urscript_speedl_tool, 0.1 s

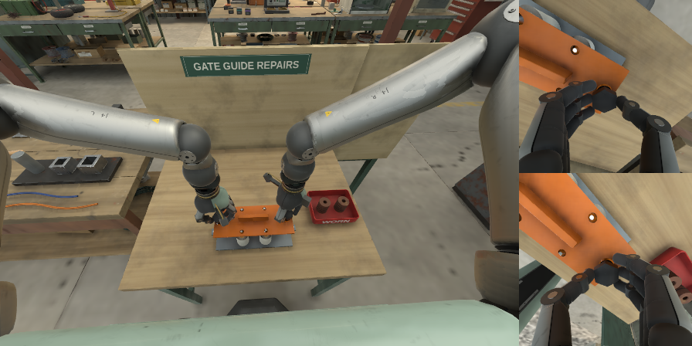R 88 553 291, 0 100 0, 60 0 80, 32, tips 0 -25 145, 23 19 146, 0 25 147, -23 19 146. L -133 553 277, -1 100 0, -89 0 -46, 33, tips 0 24 144, 23 -22 146, 0 -26 147, -23 -23 146. Base. Camera 1520, 0 77 64, 100 0 0

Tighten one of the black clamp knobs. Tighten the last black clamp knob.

speedl(in_tool([0.000, 0.000, 0.000, 0.00, -0.01, 0.45]), a=5) # right
rq_move(221) # right
set_thumb([0.000, 0.000, 0.000]) # right
set_index([0.000, 0.000, 0.000]) # right
set_middle([0.000, -0.011, 0.000]) # right
set_ring([0.000, 0.000, 0.000]) # right
speedl(in_tool([0.000, 0.000, 0.000, -0.04, 0.03, 2.20]), a=5) # left
rq_move(220) # left
set_thumb([0.000, 0.000, 0.000]) # left
set_index([0.000, 0.000, 0.000]) # left
set_middle([0.000, 0.000, 0.000]) # left
set_ring([0.000, 0.000, 0.000]) # left
set_base([0.000, 0.000, 0.00])
